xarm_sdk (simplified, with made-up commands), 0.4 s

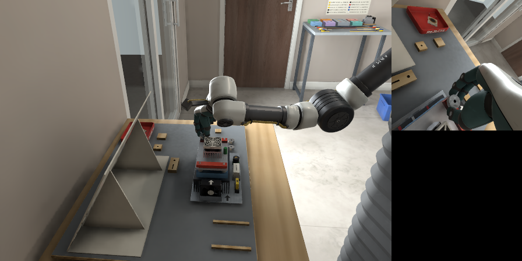R 542 -417 953, 0 0 -100, 18 -98 0, 16, tips 14 31 124, 23 62 125, 6 61 125, -10 43 56, -22 42 51. Base. Camera 728 378 1466, -17 -84 -52, -98 21 -2
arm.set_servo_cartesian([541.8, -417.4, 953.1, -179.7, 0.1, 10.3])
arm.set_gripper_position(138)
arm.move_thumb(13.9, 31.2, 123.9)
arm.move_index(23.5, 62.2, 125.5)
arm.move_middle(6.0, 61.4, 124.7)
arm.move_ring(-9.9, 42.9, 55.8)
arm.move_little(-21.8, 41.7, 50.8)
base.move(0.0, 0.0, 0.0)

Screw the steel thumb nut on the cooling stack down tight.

arm.set_servo_cartesian([542.8, -417.4, 953.2, -179.6, 0.1, 29.5])
arm.set_gripper_position(186)
arm.move_thumb(13.9, 29.4, 124.0)
arm.move_index(24.8, 65.6, 125.7)
arm.move_middle(6.0, 64.7, 124.7)
arm.move_ring(-9.9, 42.1, 55.8)
arm.move_little(-21.4, 41.7, 50.7)
base.move(0.0, -0.1, 0.0)
